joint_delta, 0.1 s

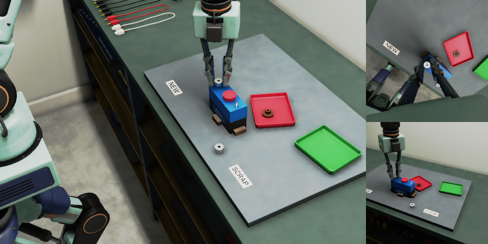R joints -5 26 -16 100 9 55 114, 520 -57 113, 1 1 -100, 79 -61 0, 20. Torso joints 282. Base. Camera 78 -808 761, 31 68 -67, 88 -47 -7

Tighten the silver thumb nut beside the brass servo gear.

R473507466496516506637495 B500500500
